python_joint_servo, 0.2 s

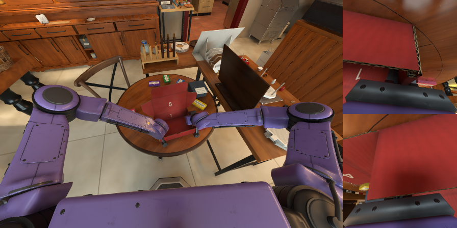R joints 90 47 58 116 -135 -59 103, 527 -147 29, 62 13 -78, -20 98 0, 7. L joints 101 16 51 112 -103 -78 146, 466 63 22, 49 13 -86, -23 97 1, 14. Torso joints 720. Base. Head -4 55. Camera 120 -6 659, 57 -4 -82, -7 -100 0
right.servo_j([1.576, 0.828, 1.017, 2.027, -2.348, -1.029, 1.798])
right.gripper.move(0.007)
left.servo_j([1.766, 0.275, 0.883, 1.959, -1.796, -1.368, 2.544])
left.gripper.move(0.014)
torso.move(0.720)
base.move(0.000, 0.000, 0.000)
head.move(-0.069, 0.959)

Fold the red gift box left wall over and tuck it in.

right.servo_j([1.568, 0.824, 1.015, 2.019, -2.360, -1.022, 1.800])
right.gripper.move(0.000)
left.servo_j([1.768, 0.279, 0.872, 1.971, -1.836, -1.371, 2.565])
left.gripper.move(0.013)
head.move(-0.071, 0.958)
